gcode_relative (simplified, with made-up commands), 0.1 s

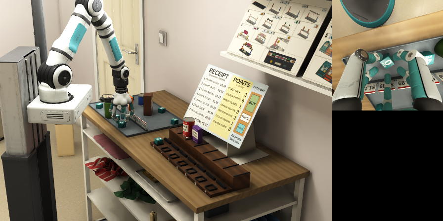R 275 355 50, 0 0 -100, 52 85 0, 49, tips 0 -32 146, 31 -10 146, 19 26 147, -19 26 147, -31 -10 146. Base. Camera 746 -1948 1003, -10 93 -36, 99 10 0

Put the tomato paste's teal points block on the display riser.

G91 G1 X0.1 Y-0.1 Z-6.6 A-0.1 B-0.1 C-0.3 S40.8
M100 (thumb) 0.0 2.2 0.0
M100 (index) -1.3 -0.4 0.0
M100 (middle) -1.3 -1.9 0.1
M100 (ring) 1.3 -1.8 0.1
M100 (little) 1.8 0.5 0.0
